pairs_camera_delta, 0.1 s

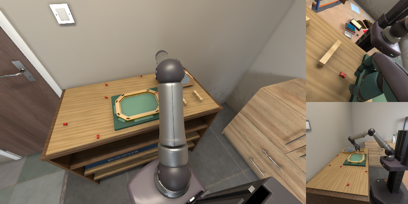R 101 -60 786, 0 68 73, 30 70 -65, 11, tips 15 28 124, 15 65 125, 6 44 74, -10 40 66, -21 39 59. Base. Camera 602, 0 -68 -73

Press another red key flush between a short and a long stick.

position x=+17 y=+14 z=+7 rotation rx=+0.0 ry=+0.4 rz=+0.4 grip=-4 thumb thumb_x=+0 thumb_y=+3 thumb_z=+0 index index_x=+0 index_y=-4 index_z=-1 middle middle_x=+0 middle_y=+0 middle_z=+0 ring ring_x=+0 ring_y=+0 ring_z=+0 little little_x=+1 little_y=+0 little_z=+0 | base forward=+0 left=+0 turn_left=+0.0
